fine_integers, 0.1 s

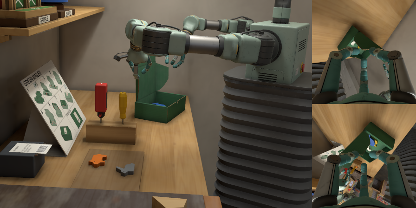R 576 -196 1083, 17 54 -82, -98 1 -20, 32, tips 0 -23 147, 21 12 146, -21 12 146. L 568 141 1087, 25 -51 -82, 94 -9 34, 27, tips 0 23 145, 18 -10 145, -18 -11 145. Base. Camera -312 1636 1438, 45 -85 -27, -88 -48 5
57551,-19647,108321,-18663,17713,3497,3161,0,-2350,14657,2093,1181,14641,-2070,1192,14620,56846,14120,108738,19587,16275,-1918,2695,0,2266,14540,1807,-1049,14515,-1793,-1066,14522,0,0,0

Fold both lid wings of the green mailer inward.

58072,-18135,106126,-18680,17713,3485,2622,0,-2102,14566,1747,981,14545,-1721,1052,14526,57559,12713,106464,19582,16271,-1908,1457,0,1601,14319,947,-568,14138,-933,-535,14145,8,-2,-4
